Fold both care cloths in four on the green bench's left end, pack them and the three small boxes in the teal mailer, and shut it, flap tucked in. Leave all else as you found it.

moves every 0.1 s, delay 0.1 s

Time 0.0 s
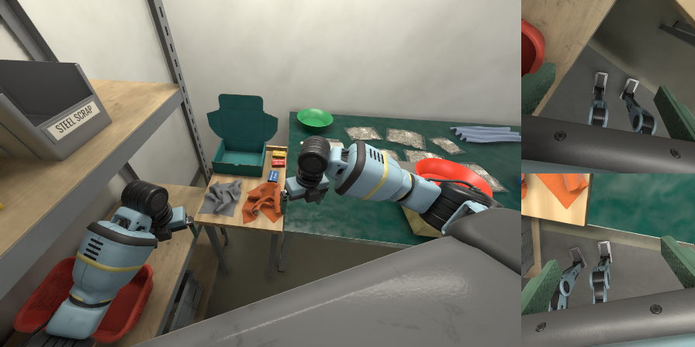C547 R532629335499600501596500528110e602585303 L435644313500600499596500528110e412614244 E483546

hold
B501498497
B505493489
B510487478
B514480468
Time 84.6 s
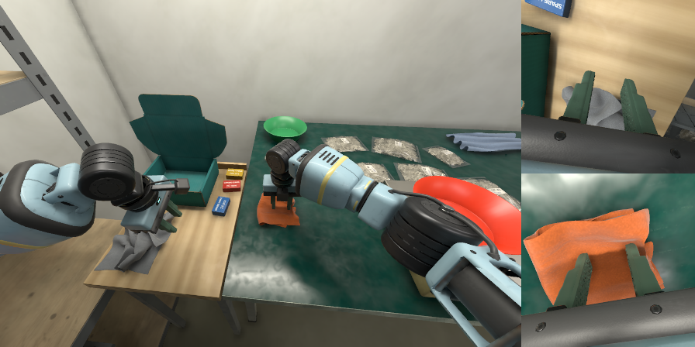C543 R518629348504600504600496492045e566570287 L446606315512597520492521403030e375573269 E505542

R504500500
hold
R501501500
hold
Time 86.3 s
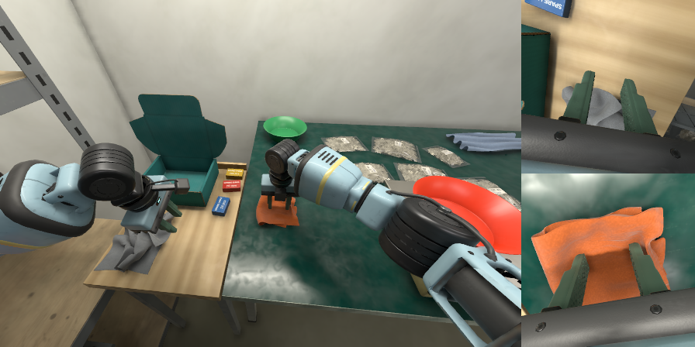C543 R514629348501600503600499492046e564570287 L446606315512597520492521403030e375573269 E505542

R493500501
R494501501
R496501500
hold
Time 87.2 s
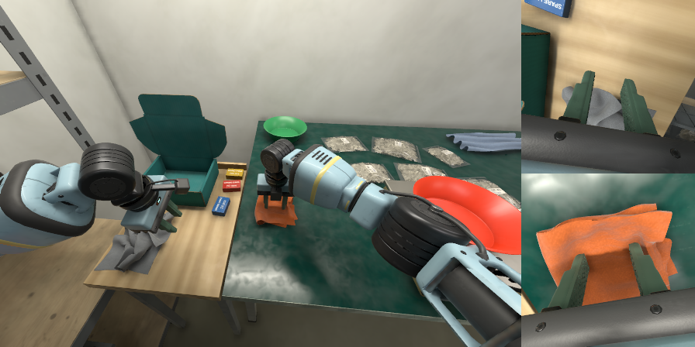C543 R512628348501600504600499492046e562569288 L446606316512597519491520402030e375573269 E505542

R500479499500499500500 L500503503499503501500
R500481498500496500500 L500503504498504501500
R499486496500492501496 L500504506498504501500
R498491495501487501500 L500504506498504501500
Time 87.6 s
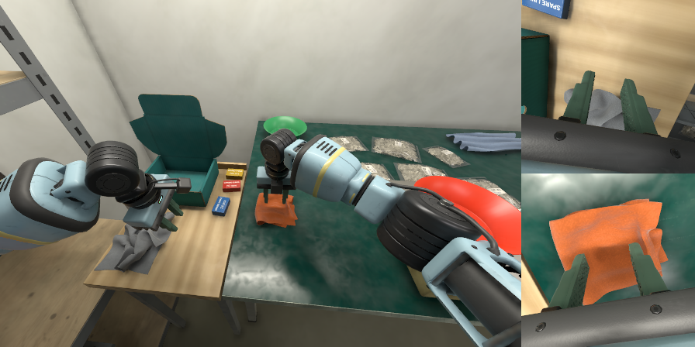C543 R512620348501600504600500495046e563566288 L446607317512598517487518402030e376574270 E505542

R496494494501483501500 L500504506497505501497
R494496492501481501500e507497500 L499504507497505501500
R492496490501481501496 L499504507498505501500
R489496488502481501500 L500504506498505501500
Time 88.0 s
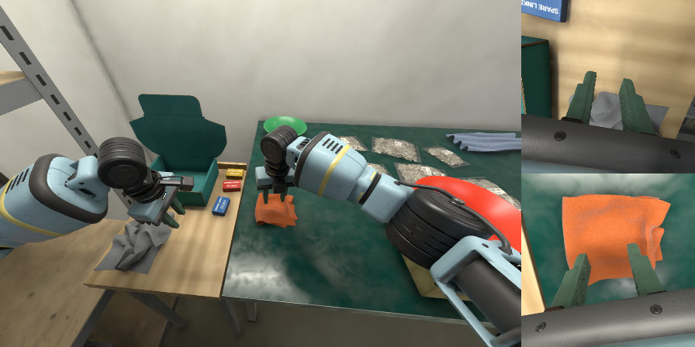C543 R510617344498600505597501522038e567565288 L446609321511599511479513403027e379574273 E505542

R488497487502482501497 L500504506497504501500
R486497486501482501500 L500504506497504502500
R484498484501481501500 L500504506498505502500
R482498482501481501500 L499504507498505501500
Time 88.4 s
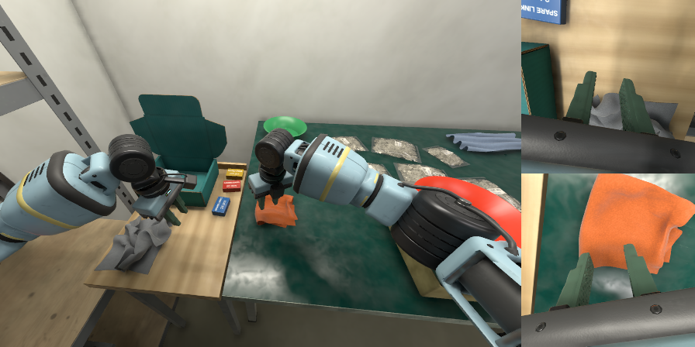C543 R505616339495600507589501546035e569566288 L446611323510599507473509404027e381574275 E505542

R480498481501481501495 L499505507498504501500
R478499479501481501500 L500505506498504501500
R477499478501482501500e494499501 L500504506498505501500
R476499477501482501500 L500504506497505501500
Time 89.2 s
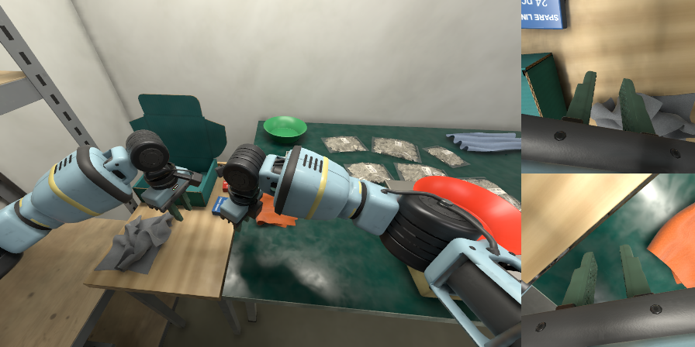C543 R485614320489599506549500587027e562567288 L446614328507600498459501409027e387575279 E505542

R491500491500494501500 L500501502
R495500495500497500500 L500500501500501500500
hold
hold
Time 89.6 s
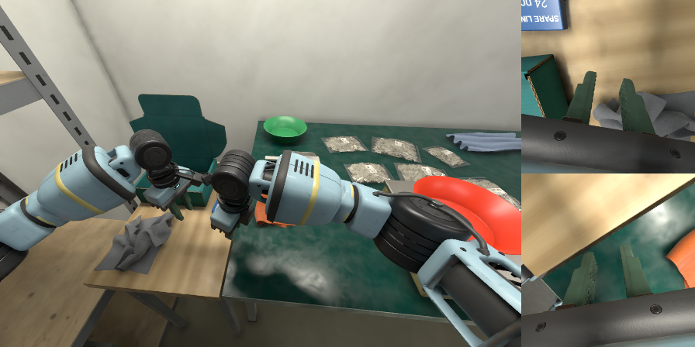C543 R481614317488599506542500591027e560567288 L446615329506600497457500410027e387575280 E505542

hold
B500500501
B499500509
B498501524
B497501541
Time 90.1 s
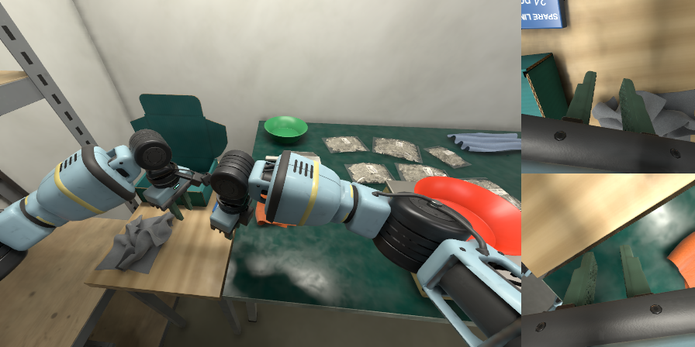C543 R481614317488599506542500591027e560567288 L446615329506600497457500410027e387575280 E505542

B496501554
B496502563
B496502566
B495501562
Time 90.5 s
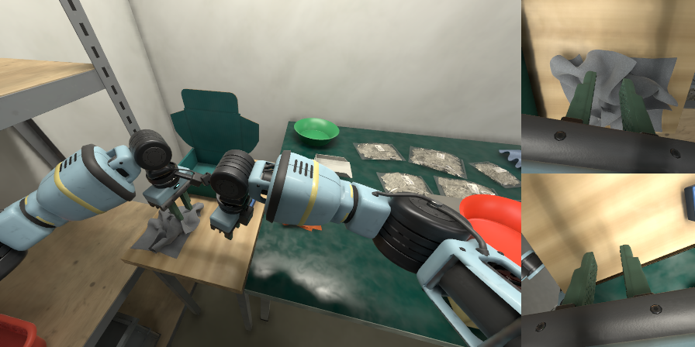C543 R481614317488599506542500591027e558567290 L446615329506600497457500410027e385575277 E505542

B496501555
B497501543
B498501528
B499500511
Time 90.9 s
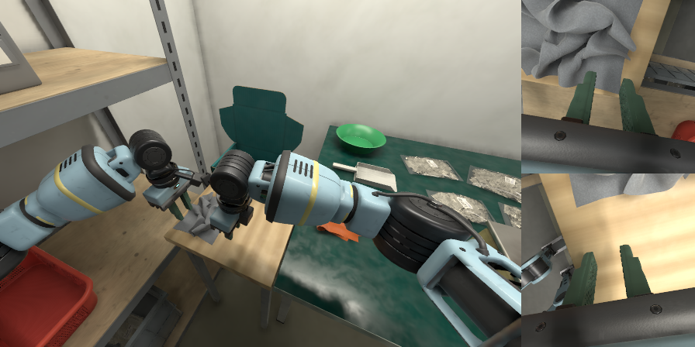C543 R481614317488599506542499591027e560567289 L446615329507600497457500410027e386575279 E505542

hold
hold
hold
hold
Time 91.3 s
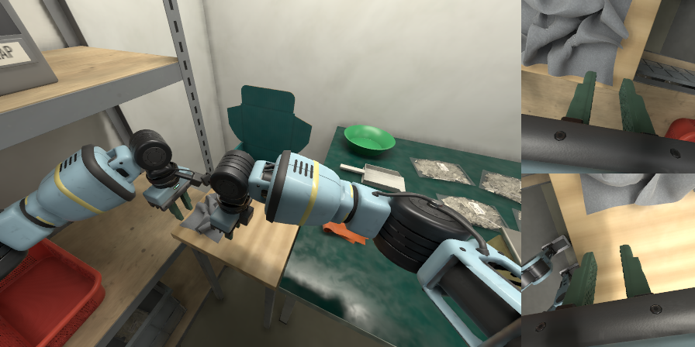C543 R481614317488599506542500591027e560567288 L446615329506600497457500410027e387575280 E505542

R497500501 L499501501
R494501503 L498502502
R489502506500500499500 L497504503
R486503507 L496506505
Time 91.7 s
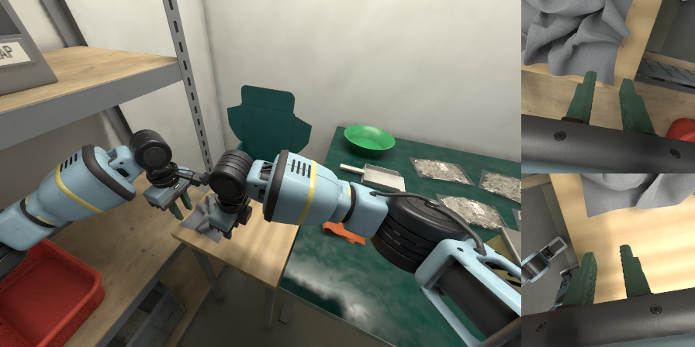C543 R479615318488599506542500591027e557567288 L445615330506600497457500410027e387575280 E505542

R485504507499500499500 L495508505
R486506507 L496508504
R487508507500500499500 L496509504
R490510506500500499500 L498510504
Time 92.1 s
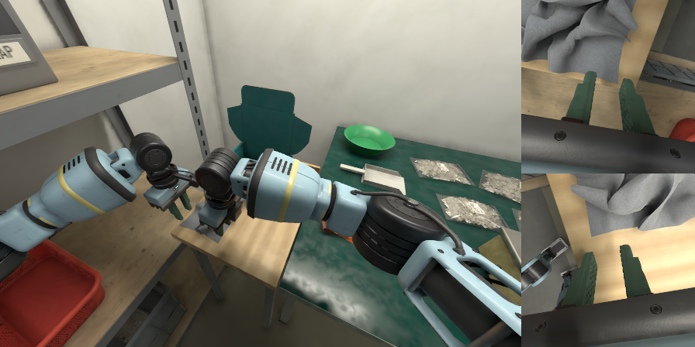C543 R473617321490599505542500591027e548567287 L443619332506600497457500410027e387576279 E505542

R492510504 L499511503500499500500
R494511504 L499511502
R495514503500500500500 L499512501
R496516502 L500513501
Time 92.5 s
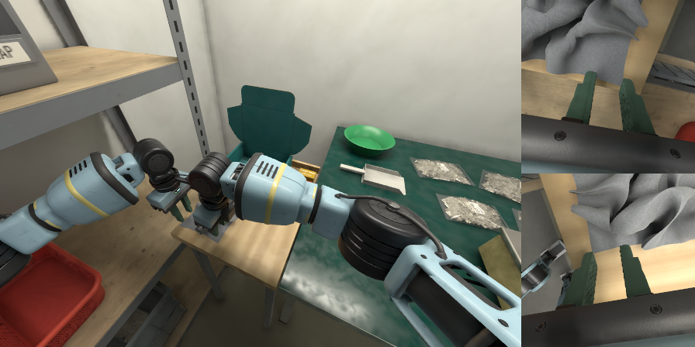C543 R470621323490599505542500591027e545568286 L443623333506600497458500409027e387577279 E505542

R498516502 L500514500
R499514501 L500513500
R500510500 L500510501
R500507500 L500507500
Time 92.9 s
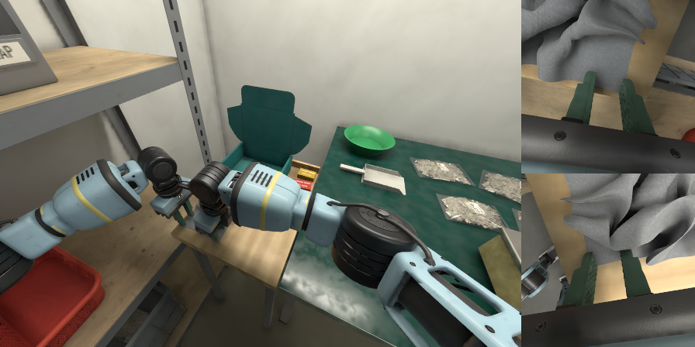C543 R469628323490599505542500591027e542571285 L443629333506600497458500409027e388579278 E505542

R500504500
R500501500500500500497 L500501500500500500497
L500500501500500500496
hold
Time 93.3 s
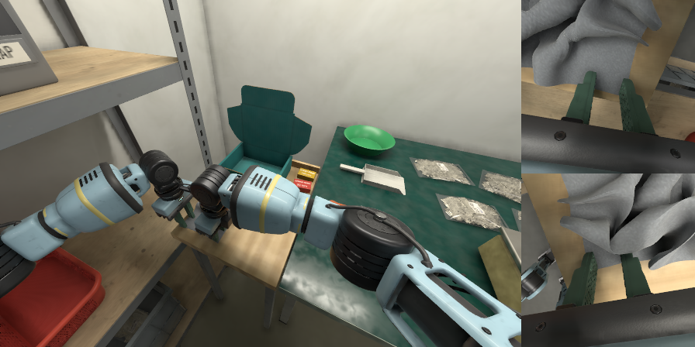C543 R469629324490599505542500591024e542572285 L443631333506600497458500409023e388580278 E505542

L500500500500500500503
hold
hold
L500501500
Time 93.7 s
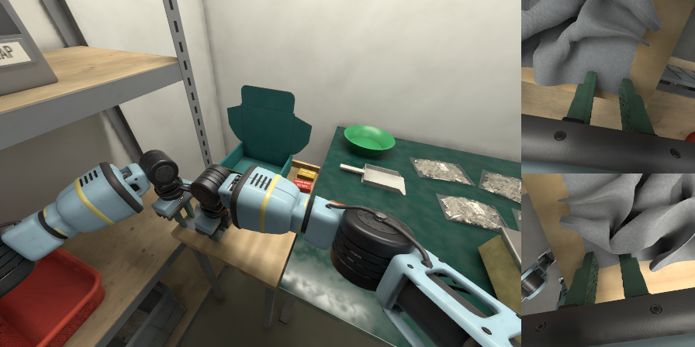C543 R469629324490599505542500591024e542572285 L443630333506600497458500409026e388580278 E505542

R500502500 L501501500
L501502500
L501502500
hold
R500502500500500500496 L501502500500500500493
hold
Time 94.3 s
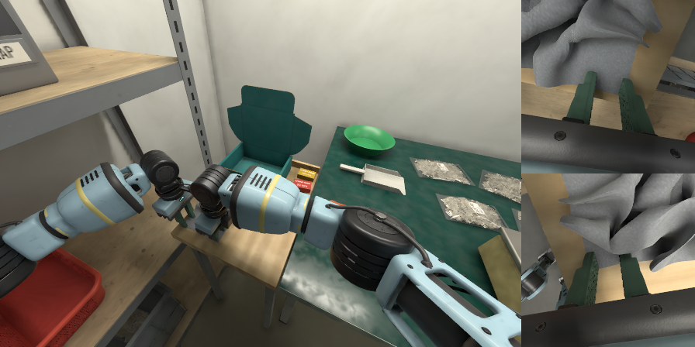C543 R469629324490599505542500591024e542572285 L443631333506600497458500409026e388580278 E505542

hold
L500502500
R501502500500500500495 L500502500500500499497
hold
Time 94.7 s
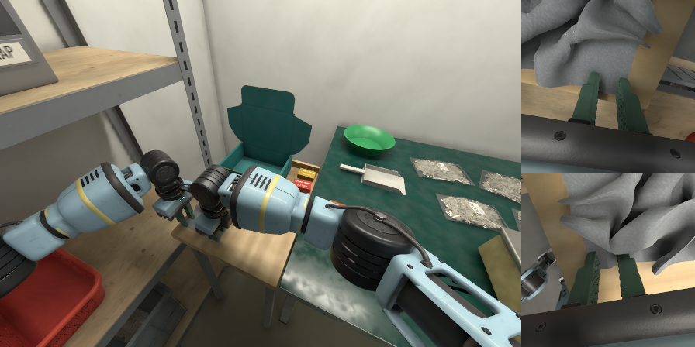C543 R469629324490599505542500591016e542572285 L443631333506600497458500409017e388580278 E505542

L500502500500500500500
hold
R500502501499500500496 L500502500500500500494
hold
R500502500
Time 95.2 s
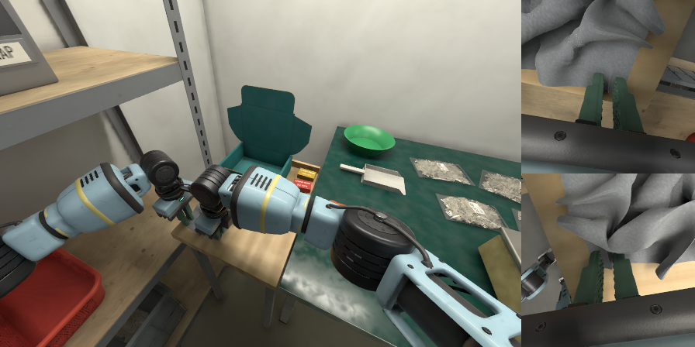C543 R469629324490599504542500591012e542572285 L443631333506600497458500409011e388580278 E505542

hold
R500502500500500500497 L500502500500500500497
R500502500500500500505
hold
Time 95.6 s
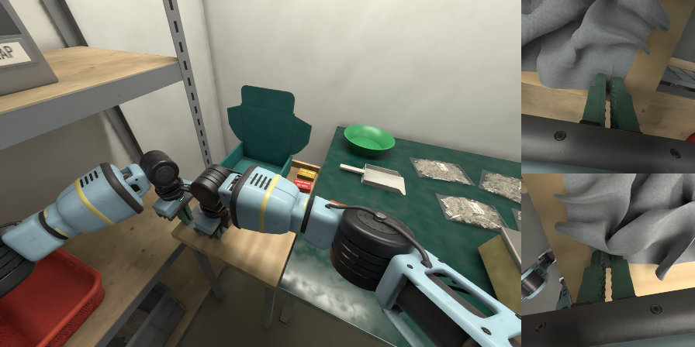C543 R469629324490599504542500591007e542572285 L443631333507600497458500409007e388580278 E505542

hold
R501502500500500500505 L500502500500500500497
hold
L500502500500500500505
hold
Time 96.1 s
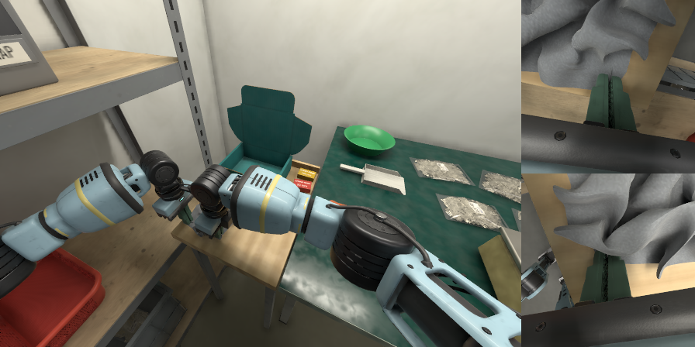C543 R469629324490599505542500591003e542572285 L443631333507600498458501409003e388580278 E505542

R500502500500500499490 L500502500499500500495
hold
hold
hold
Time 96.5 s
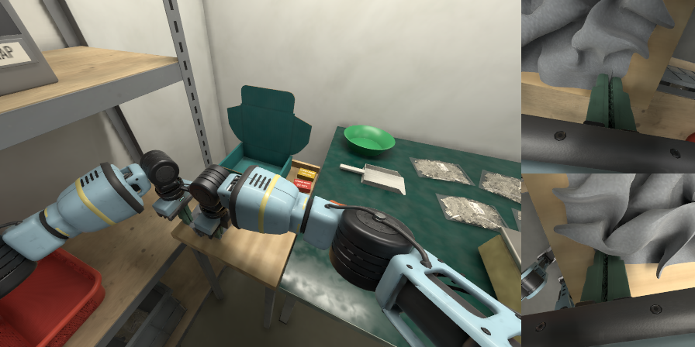C543 R469629324491599505542500591003e542571285 L443631333507600497458500409002e388580278 E505542

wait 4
R502499499 L500499499501500500500
R505494497 L501494498
R507488495501500500500 L502488497501500499500
R509484492502500499500e515491506 L503484496502500499500
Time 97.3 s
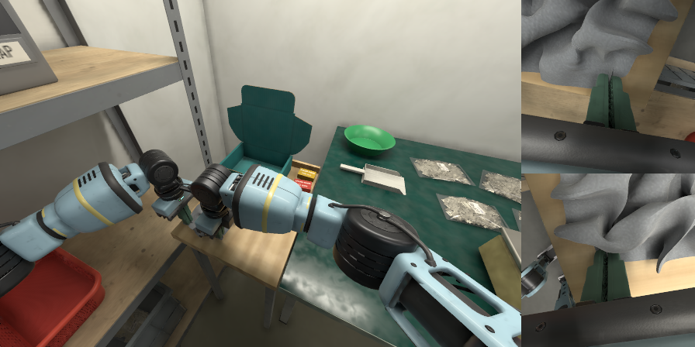C543 R470627322491599505542499591003e543571285 L444629332507600498458501409002e388580278 E505542

R512484490503500498500 L504484494503500499500
R514485490503499498500 L505485493503499498500
R516487489503498499500 L506486492502498497500
R517487489503498498500 L505486491502498497500
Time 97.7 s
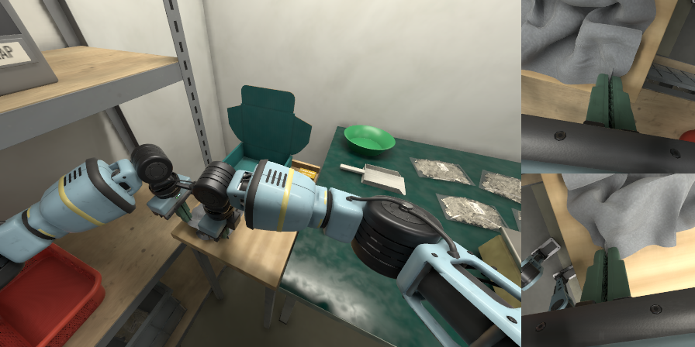C543 R475621318493599510541494591003e551568287 L446622330509600502459506409002e386578277 E505542

R517487488503498498500 L505487490503498497500
R518488488503497498500 L506488490503498497500
R519490488503497498500 L507490489502498497500
R520491488502498498500 L507491489502498498500
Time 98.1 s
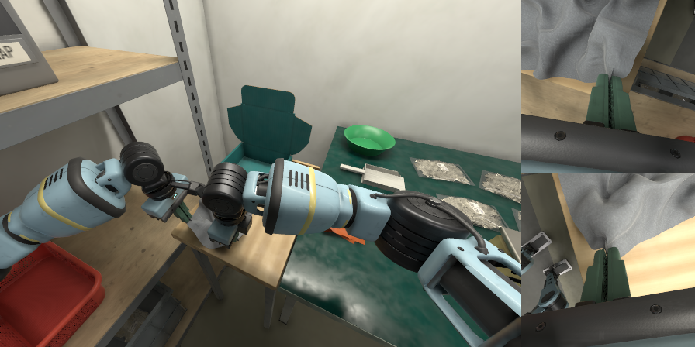C543 R484615312495599515537487592003e563566288 L448616325514599507463512408002e382577274 E505542

R520493488502498498500 L507493489503498498500
R519495488502498498500 L506495489503498498500
R515497491502499499500 L505497491502498498500
R510498494501499499500 L504498494
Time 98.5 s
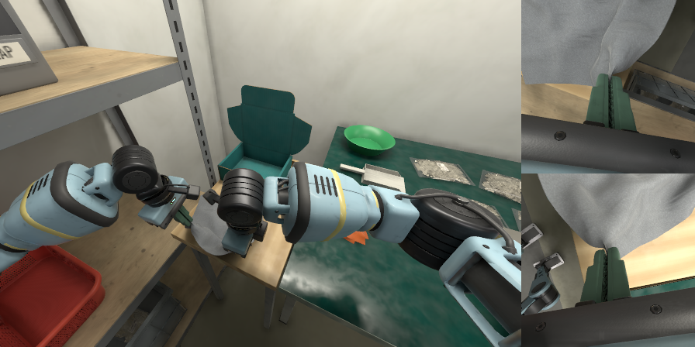C543 R492612307497598519534483593003e571566288 L451613320516598512466517407002e380577272 E505542

R505500497 L502499497500500499500
hold
hold
hold
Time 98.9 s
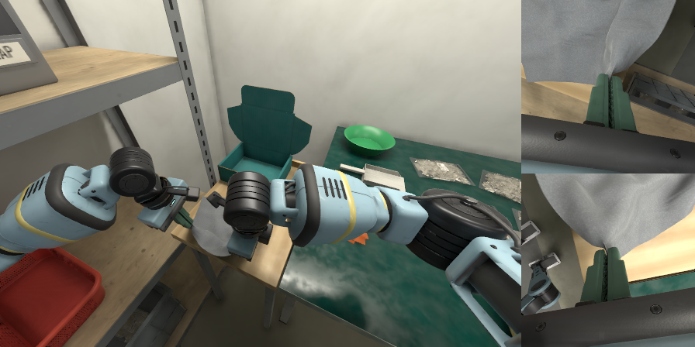C543 R494612307498598519533483593003e572566288 L452613319517598512466517407002e380577272 E505542

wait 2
R500500500501500500500 B498500496
B492499483
B483498467
B474497452
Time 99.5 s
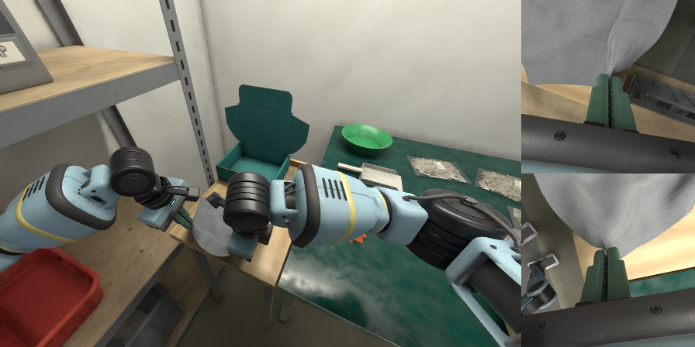C543 R494612306498598519534483593003e574565285 L452613319517598512466517407002e382577272 E505542

B469497442
B466497436
B467498436
B470498441
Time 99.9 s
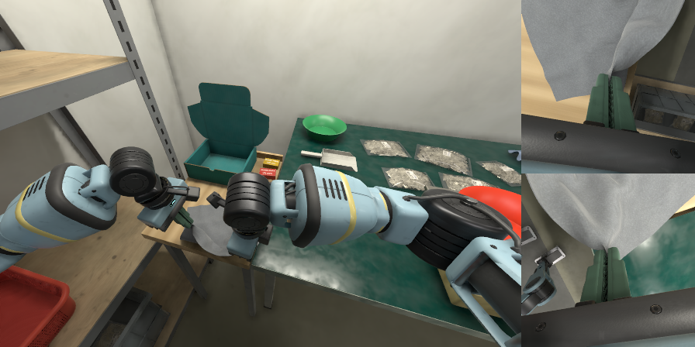C543 R494612307497598519533482593003e574566284 L452613319517598512466517407002e382577273 E505542

R499500500 B475498452
B483498467
B492499484
hold
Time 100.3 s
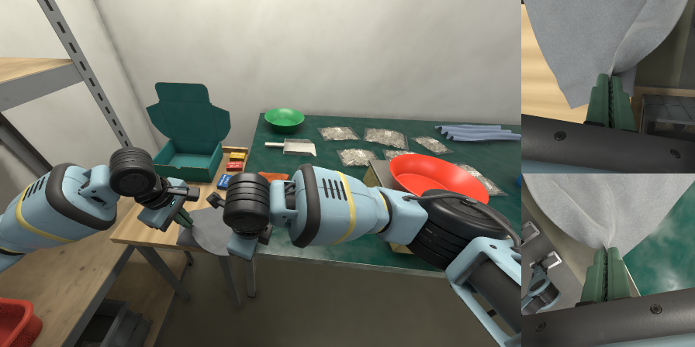C543 R494612307497598520533482593003e571566289 L451613319517598512466517407002e380578273 E505542

hold
hold
hold
hold
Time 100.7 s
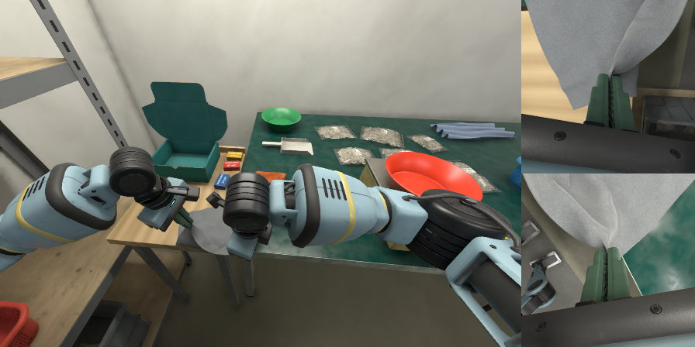C543 R494612306498598519533482593003e572566288 L452613319517598512466517407002e380577272 E505542

hold
R503499500 L502499500
R506498500501499500500 L505498499501499500500
R509496500502498500500 L508496497502498500500
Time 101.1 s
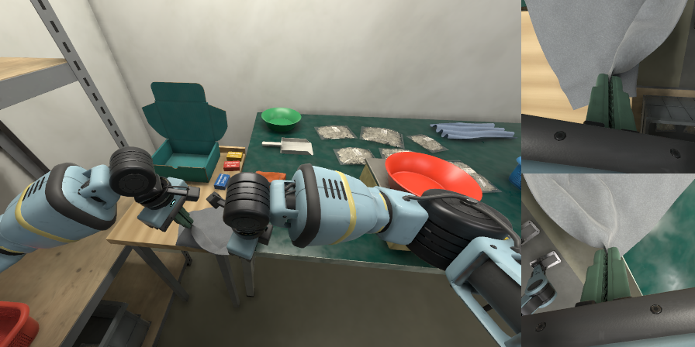C543 R495612306498598520533482593003e573565288 L452613319517598512467517407002e381578272 E505542

R512495500503498500500 L510495497503498500500
R516494500503497500500 L513494497503497500500
R519492500503496501500 L516492496503496499500
R520490500504496501500 L518491495504496499500
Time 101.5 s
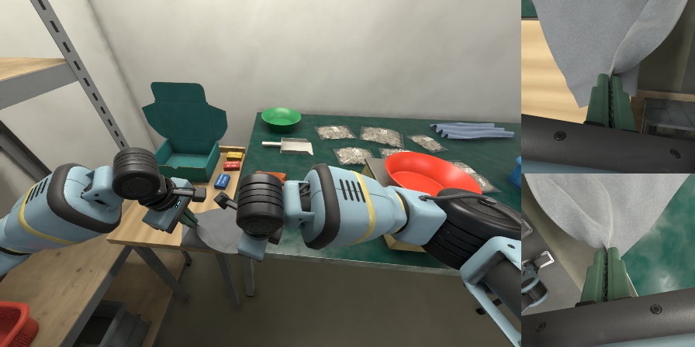C543 R500610306497597523530479593003e578564287 L456611318517597516470521407002e382578274 E505542

R521489500505496500500 L519490494505496500500
R522489501505495500500 L519489494505496500500
R522488501504495500500 L518488495504496500500
R521488500504495500500 L518487496504495499500
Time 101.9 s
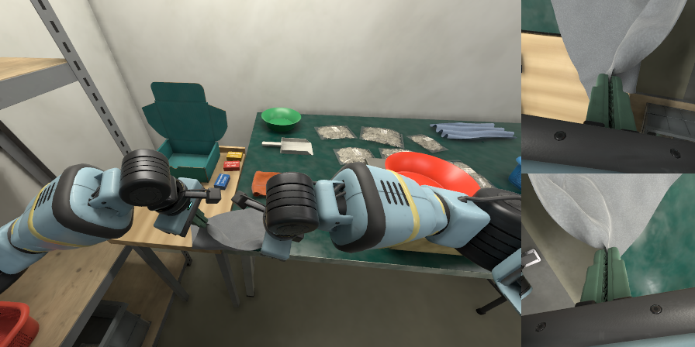C543 R509605307494595530524472593003e589562285 L464606316516596524476528407002e388579278 E505542

R521487500505496500500 L518487495505495499500
R521487500505496500500 L518487495505496499500e514493513
R520486500504496500500 L518487495504497499500e511485515
R521486501504497499500 L519485496504498499500e511482515
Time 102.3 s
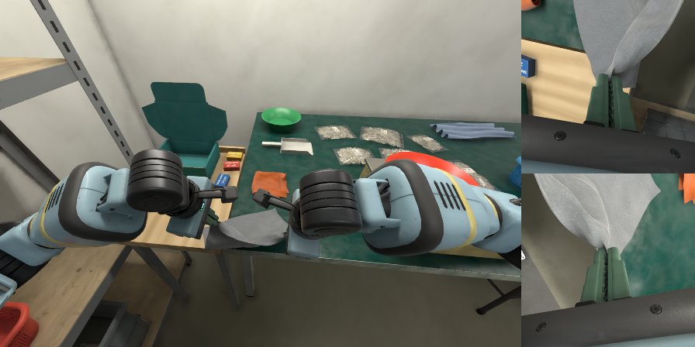C543 R519598307491593537516465592003e602558280 L473600313516593533484535408002e395576285 E505542

R521485501505498499500 L519485495505498498500e512482514
R521484501505498499500 L518484495505498498500e511481514
R520484501505498499500 L518484495504499498500e513481513
R519483501505498499500 L518482496504498498500e513478513
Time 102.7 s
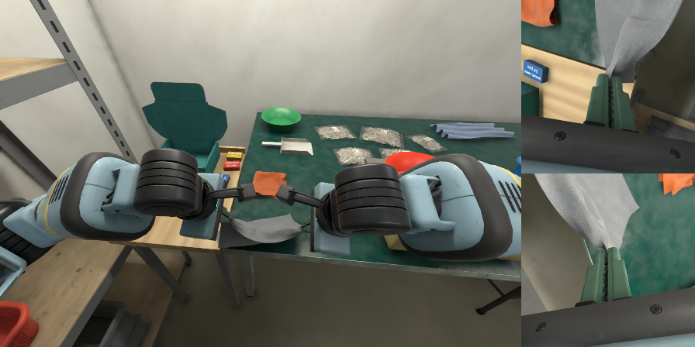C543 R529592307491590543512458590003e611554275 L481593311517590540488542410002e401568291 E505542

R518482501505498499500 L516482496505498498500e513477512
R517482500505497499500 L514482497505498498500e513481510
R515481499504497499500 L513481497504498498500e512480509
R512480500504499499500 L511480498504499499500e509475508
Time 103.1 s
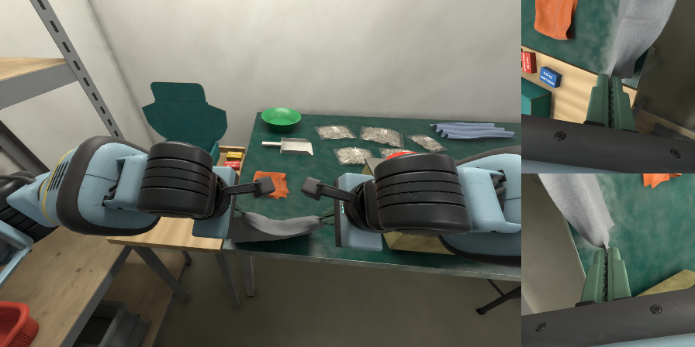C543 R536585307490587549509452587003e616551270 L488586310518587546491548413002e405561295 E505542

R510482500505500499500 L508481499505500499500e507473505
R507484500504500499500 L505484500504500499500e504477503
R505486500503500500500 L504486499503500500500e503483503
R504490499502500500500 L503489500502500500500e504489502
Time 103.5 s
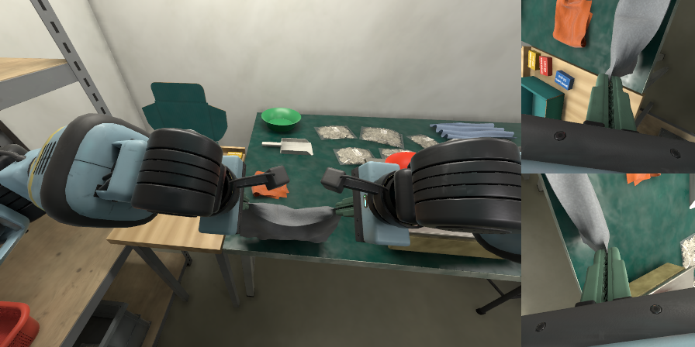C543 R540576307491583555507446584003e621546267 L492577309519583552493554416002e409549298 E505542

R503492500502500500500 L503492500e503492501
R501496500 L501496500501500500500e502496500
hold
hold
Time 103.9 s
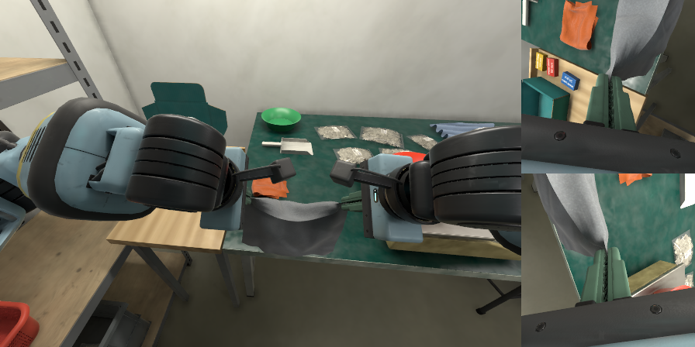C543 R541573307491582556507444583003e621545266 L492574309519582554493556417002e410547298 E505542

hold
hold
hold
hold
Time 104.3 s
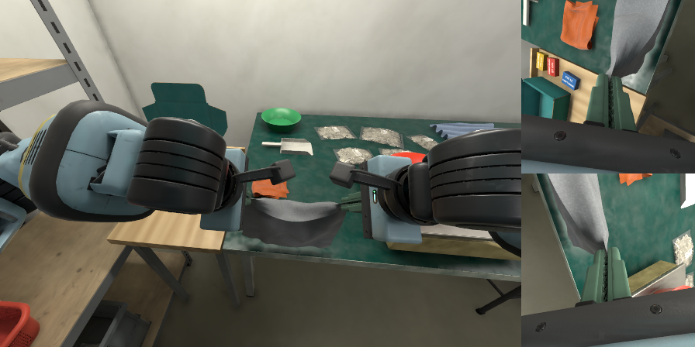C543 R541574307491582556507444583003e621545266 L492575309519582554493556417002e410547298 E505542

hold
hold
hold
hold
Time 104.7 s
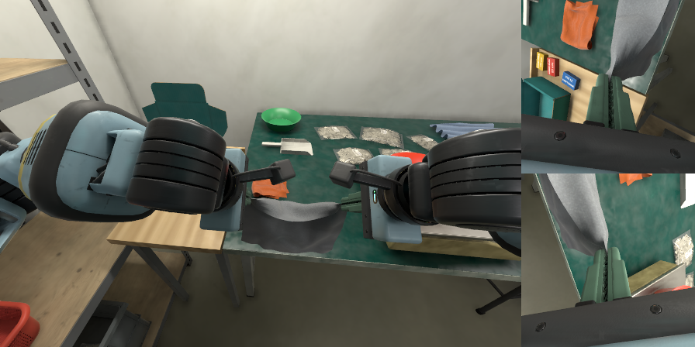C543 R541574307491582556507444583003e621545266 L492575309519582554493556417002e410547298 E505542

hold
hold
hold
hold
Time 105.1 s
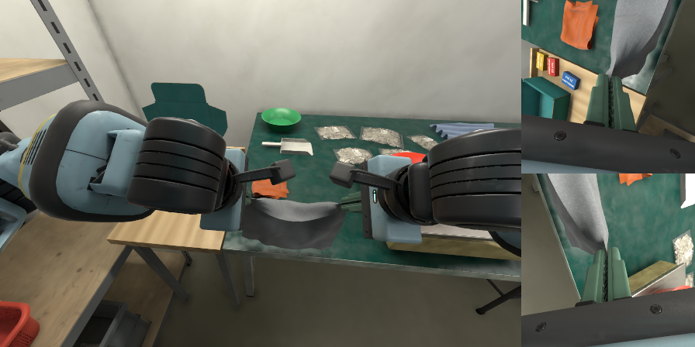C543 R541574307491582556507444583003e621545266 L492575310519582554493556417002e410547298 E505542

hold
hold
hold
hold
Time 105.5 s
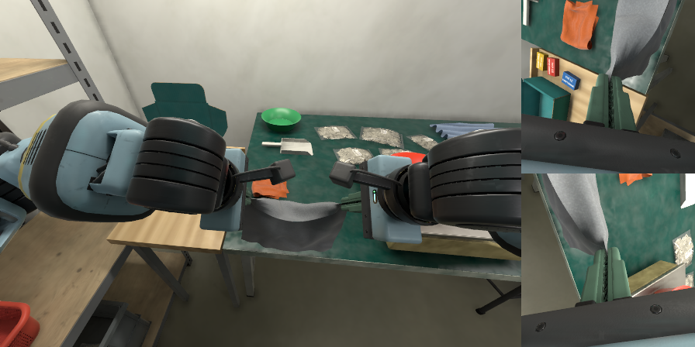C543 R541574307491582556507444583003e621545266 L492575310519582554493556417002e410547298 E505542

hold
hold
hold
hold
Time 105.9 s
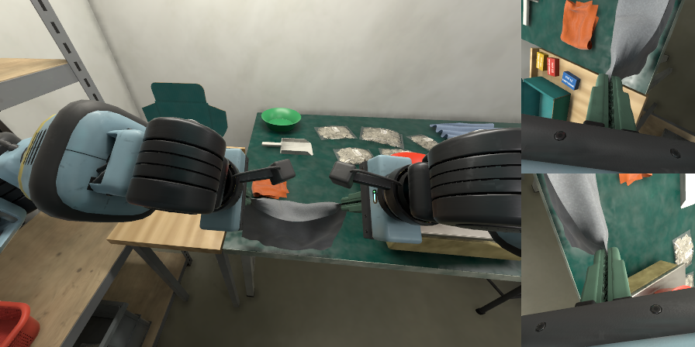C543 R541574307491582556507444583003e621545266 L492575310519582554493556417002e410547298 E505542

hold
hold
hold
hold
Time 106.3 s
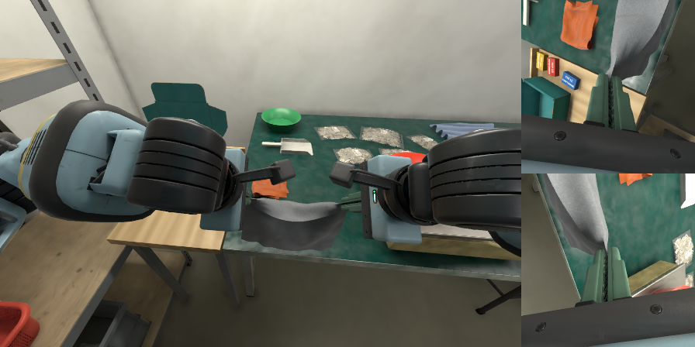C543 R541574307491582556507444583003e621545266 L492575310519582554493556417002e410547298 E505542

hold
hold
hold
R500501498499500500500 L499501498499500500500
R501502496498500500500 L499503496498500500500
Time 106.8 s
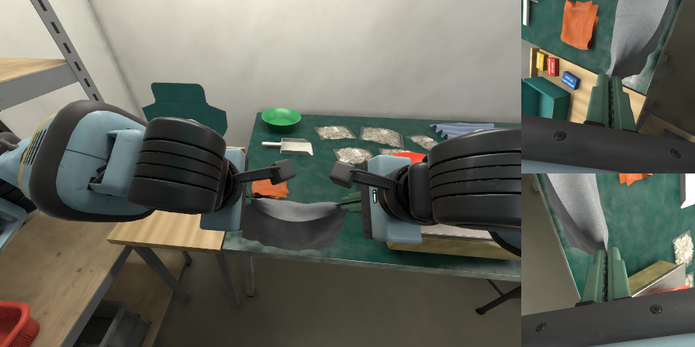C543 R541574307491582556507444583003e621545266 L492575309519582554493556417002e410547298 E505542

R501503493497500500500 L498504493497500500500
R501505491496500500500 L497505492496500500500
R502507491495500500500 L497506492495500500500
R502508492495500501500 L497508492495500501500
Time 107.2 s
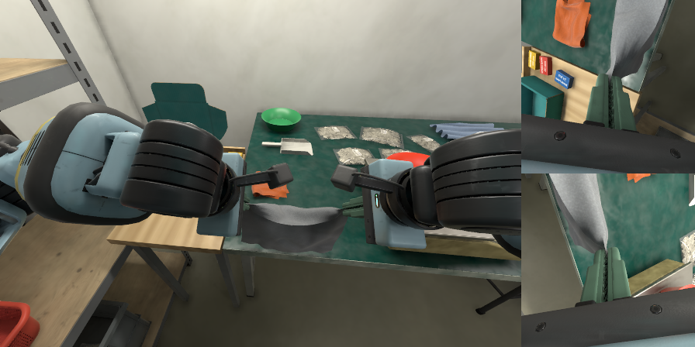C543 R542576303491585552508449586003e622546265 L491577306519585549493551414002e409549298 E505542

R501511494495500501500 L498511494495500501500
R500514496495500500500 L499514497494500500500
R500517499495500500500 L500517500495500500500
R500518502496500500500 L500518502496500500500
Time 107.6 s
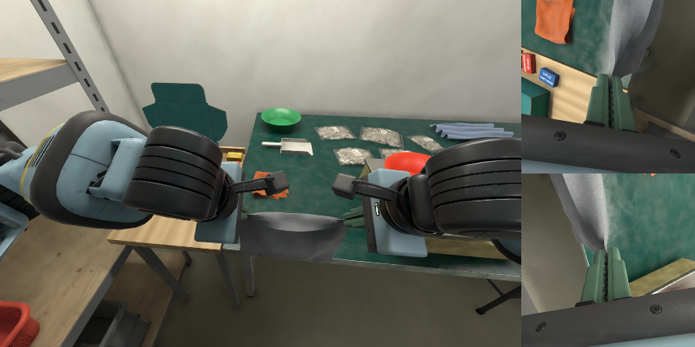C543 R542580301490588546508455589003e622548265 L491581304518589543492545411002e408551298 E505542

R501517503497500500500 L500517503
R500513505 L500513505499500500500
R500510510 L501510510
R501508515e500501501 L501508515
